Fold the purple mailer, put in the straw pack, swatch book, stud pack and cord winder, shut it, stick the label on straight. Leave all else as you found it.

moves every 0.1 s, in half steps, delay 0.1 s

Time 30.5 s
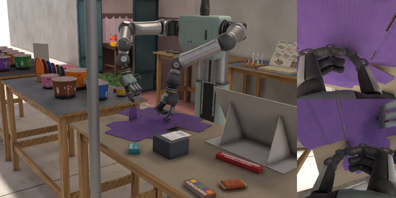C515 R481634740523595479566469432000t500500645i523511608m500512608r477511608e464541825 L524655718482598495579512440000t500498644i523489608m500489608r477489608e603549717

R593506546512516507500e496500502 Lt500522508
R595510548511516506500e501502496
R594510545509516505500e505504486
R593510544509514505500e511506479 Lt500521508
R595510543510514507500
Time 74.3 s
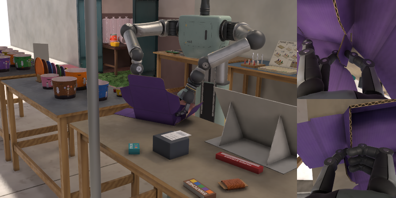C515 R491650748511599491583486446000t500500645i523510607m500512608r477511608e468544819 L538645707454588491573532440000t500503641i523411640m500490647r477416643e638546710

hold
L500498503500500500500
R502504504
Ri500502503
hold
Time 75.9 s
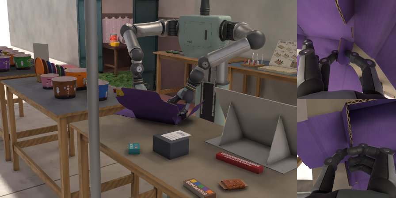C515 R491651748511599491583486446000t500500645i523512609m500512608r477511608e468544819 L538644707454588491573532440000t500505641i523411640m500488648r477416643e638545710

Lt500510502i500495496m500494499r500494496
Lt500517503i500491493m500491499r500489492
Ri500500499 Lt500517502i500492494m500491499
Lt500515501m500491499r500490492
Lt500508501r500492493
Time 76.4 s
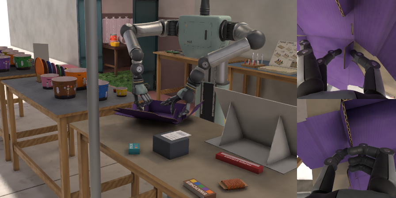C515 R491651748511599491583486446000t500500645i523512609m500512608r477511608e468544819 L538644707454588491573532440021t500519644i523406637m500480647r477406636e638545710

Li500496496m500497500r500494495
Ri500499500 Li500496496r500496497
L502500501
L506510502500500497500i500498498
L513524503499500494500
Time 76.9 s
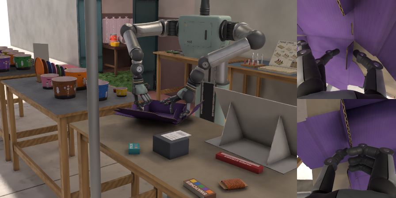C515 R491651748511599491583486446000t500500645i523511608m500512608r477511608e468544819 L538644707454588491573532440034t500527645i523403634m500474646r477397629e638545710

L510514503499500494500
Ri500500501 L506490502
L502440501
L506392502502500501500e521446499
L513364500505500504500e540434503
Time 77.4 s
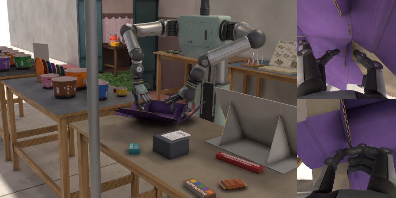C515 R491651748511599491583486446000t500500645i523511608m500512608r477511608e468544819 L540639707457590491574530440034t500527645i523404635m500474646r477397629e639544710

L525366497508500506500e557442508
Ri500501501 L549380492513502510500e586462516
L577400489517502513500e615478528
L605448485521502519500e637506542
L622502483524504521500
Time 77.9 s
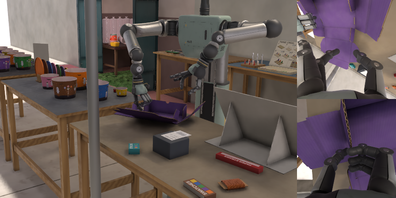C515 R491651748511599491583486446000t500500645i523511608m500512608r477511608e468544819 L553608706448585500570543443034t500527645i523404635m500474646r477397629e660531714

L622536486525504520500
L609546490524502518500
L569532495515502514500
L526512500
L500500503502500501500
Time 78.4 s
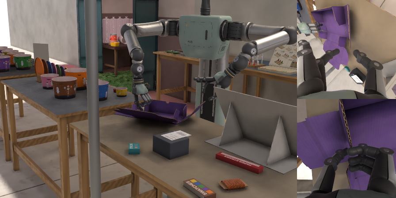C515 R491650748510599491583486446000t500500645i523511608m500512608r477511608e468544819 L579616703435574516560563451034t500527645i523404635m500474646r477397629e688540729

hold
L500498503
hold
R500498503499500502500 L488498503498498493500
R499496504494504508500 L437504510490494474500
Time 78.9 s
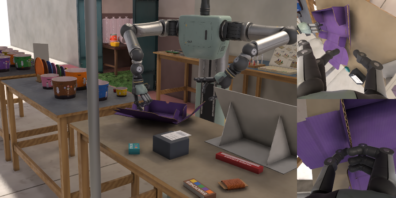C515 R491651748511599491583486446000t500500645i523511608m500512608r477511608e468544819 L578616703436575517561563452034t500527645i523404635m500474646r477397629e689540729

R495496504489506514500 L391512514483488457500
R491496505487506517500 L374524516481486453500e317480417
R492496507488508519500 L377532519481488455500e298490438
R497494508490510520500 L393544518485490458500e290494465
R500494507489512521500 L408554515483488459500e289496492
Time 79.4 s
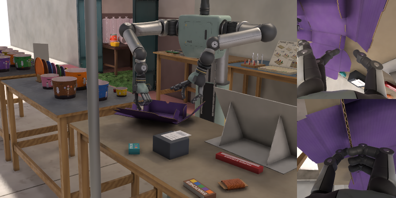C515 R489649749496598482581492442000t500500645i523511608m500512608r477511608e466543822 L551623705467594500583529452034t500527645i523405635m500475646r477397629e653536712

R498492506487512523500 L426552514484490465500
R495492509486514525500 L460530509490494480500
R497490510486514527500
R500490510486514527500 L503500502
R501492506489512524500i500500501 L504498501
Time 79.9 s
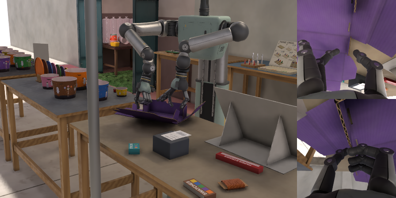C515 R487647750472592472574501432000t500500645i523511608m500512608r477511608e467543821 L538632707487599491590507456034t500527645i523405635m500475646r477397629e618536712

R500496503495508514500
hold
hold
hold
hold
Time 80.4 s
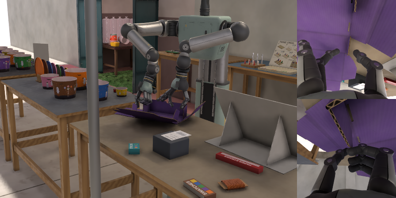C515 R487646750464588470570504429000t500500645i523511608m500512608r477511608e469543818 L538632707487599491590508456034t500527645i523405635m500475646r477397629e617536712

hold
L504498501
R500500503
L503498502
Ri500501501
hold
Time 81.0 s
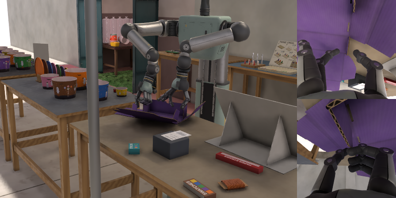C515 R487646750464588470570505429000t500500645i523511608m500512608r477511608e469543817 L539632707487599491590508456034t500527645i523405635m500475646r477397629e618536712

Lt500499500i500493494
L503512502498502499500t500496500m500504500
L508530503t500495500m500505500
L508538503t500495500
L503532502t500495500m500505500
L500522503t500495500m500505500
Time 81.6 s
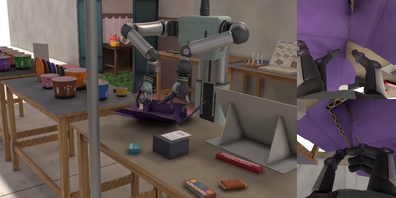C515 R487646750464588470570505429000t500500645i523511608m500512608r477511608e469543818 L540638707488599490589507455025t500522645i523400631m500479646r477397629e618539712

L500512503t500495500m500505500
L502504501t500495500m500505500
Lt500495500m500505500
Lt500495500m500505500
Lt500495500m500505500
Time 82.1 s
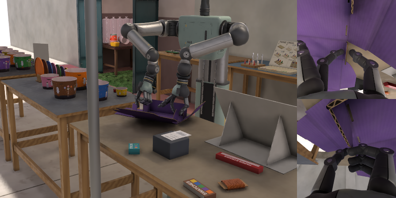C515 R487646751464588470570505429000t500500645i523511608m500512608r477511608e469543818 L540641707487599490589507455012t500516645i523400631m500486647r477397629e617541712

Lt500495500m500505500
Lt500495500m500505500
Lt500495500m500505500
hold
Ri500500502 L501500506t500494497i500499499m500511495r500501501
L504500508499500502500t500488494i500502502m500520489r500504504
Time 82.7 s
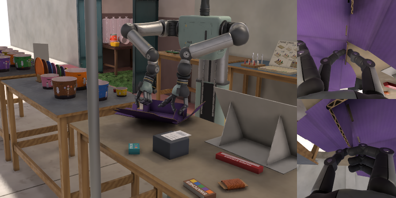C515 R487646751464588470570505429000t500500645i523511608m500512608r477511608e469543818 L540641707487599490589507455000t500509645i523400631m500492647r477397629e617541712

L507502513t500484491i500506505m500525485r500508506
L508504516497500500500i500507506m500523486r500507506
L508506519497500500500t500484492i500507505m500524486r500506505
L510508520497500500500i500506504r500507505
Ri500501500 L511510521496500502500i500505503
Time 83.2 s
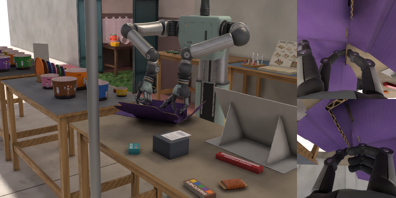C515 R487646751464588470570505429000t500500645i523511609m500512608r477511608e469543818 L541642710486598489589507455000t500508644i523407637m500493646r477405636e619542712

L511512521i500506503
L511514521499500502500i500506503r500504502
L511516521499500502500i500506503r500505503
L511520521497500500500i500506503r500505503
Ri500500501 L510520520i500506503r500505502
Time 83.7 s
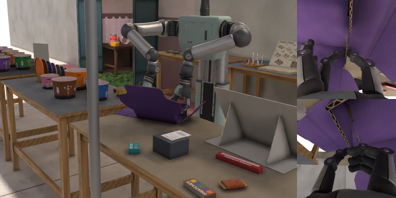C515 R487646751464588470570505429000t500500645i523511608m500512608r477511608e469543817 L543644714484598486589508455000t500508644i523416642m500493646r477414641e621543711

L511522519497500500500
L511522516
L509520512r500504502
L505518509500500500500e493508502
L504516508e494504501
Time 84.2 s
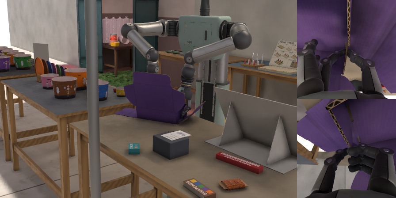C515 R487646751464588470570505429000t500500645i523511608m500512608r477511608e469543817 L545648718483597483589507455000t500508644i523422645m500493646r477419644e621546711

L504512505
L503510502
hold
hold
L503508502
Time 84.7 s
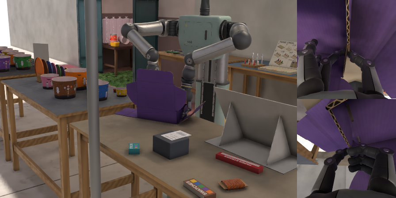C515 R487646751464588470570505429000t500500645i523511608m500512608r477511608e469543817 L546650719483597483589508455000t500508644i523422645m500493646r477422645e621546711

R502500501500498500500 L503512502
R502502501505498496500 L504516505
R503504502510496490500i500499500 L505514504
R503506502515494484500 L503510502
R503508502516494479500e496496505
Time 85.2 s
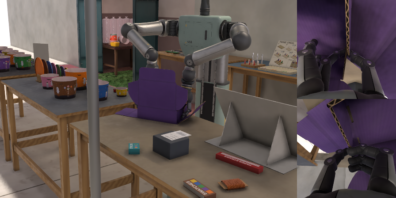C515 R487647751466590472571505430000t500500645i523511608m500512608r477511608e469543818 L546651720483597483589508455000t500508644i523422645m500493646r477423645e621547712

R504508501517492478500i500501501
R504506501517490478500
R506508502515492477500
R505508504515494477500
R505512504513494480500 L501504498
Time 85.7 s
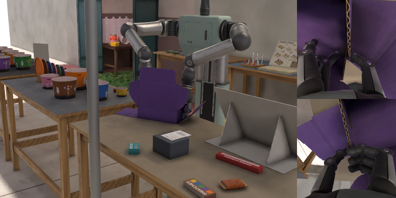C515 R489649751489598487577500436000t500500645i523511608m500512608r477510607e468543819 L546652720483597483589508455000t500508644i523422645m500493646r477423645e621548712

R502514504512496484500t500500499
R501516506510498490500r500501503
R501518506508500493500r500501503
hold
R500518507506500499500t500502499r500501505
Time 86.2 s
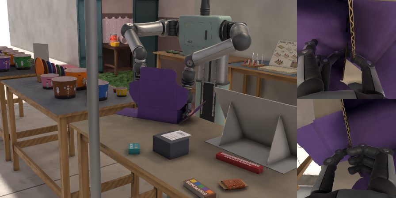C515 R490649751502600494579495439000t500499645i523511608m500512608r477510603e469544818 L546652720483597483589508455000t500508644i523422645m500493646r477423645e620548712

Rr500501506
Rt500503499i500501501r500501507
L500500500500500500500
Rr500501508
Rt500503499r500501509
hold
Rt500504499r500501510 L500500500
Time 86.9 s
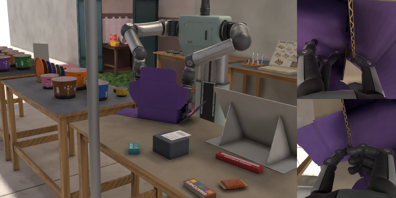C515 R490649751502600494579495439000t500499645i523511608m500512608r477510603e468544818 L546652720483597483589508455000t500508644i523422645m500493646r477423645e621548712

Ri500500501
Rt500504498r500502510
Rr500503511
Rr500503512 Lt500485493m500523488
Rt500505497 Lt500493497m500512495
Rr500504513 Lt500500499m500501500
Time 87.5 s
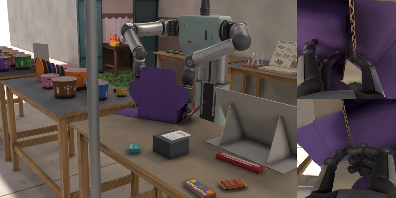C515 R490649751502600494579495440000t500499646i523511609m500512608r477509605e468544819 L546652720483597483589508455000t500508644i523422645m500493646r477423645e620548712

Ri500500499r500505513 Lt500501500m500499500
Rr500505513
R501522506t500505497 Lt500501500m500500499
Rr500506512 Lm500499499
Rt500505497r500506512 Lt500506500i500497499m500495500r500497499
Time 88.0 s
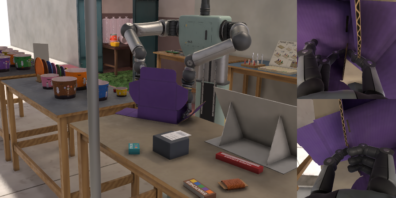C515 R490648751502600493579494439000t500500645i523511608m500512608r477509608e468544819 L546652720483597483589508455001t500510645i523422645m500491646r477423645e620548712

Lt500511500i500487493m500490500r500486493
Rr500507512 Lt500512500i500486492m500489500r500482489
Rt500504498 Lt500514500i500487491m500488500r500485490
Lt500514500i500488491r500492494
Rt500503499 L500500500t500513501i500490492
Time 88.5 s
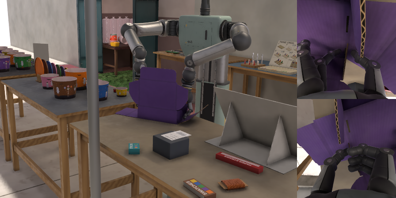C515 R490648751502600493579494439000t500502644i523511608m500512608r477510609e468544819 L546652721483597483589508455026t500522644i523407636m500478646r477406637e620548712

Rr500506511 Lt500510501
Rt500502499 Lt500507501i500496497r500496496
Lr500496496
Rt500501500r500506510 L500500497
L498494499t500502500r500498498
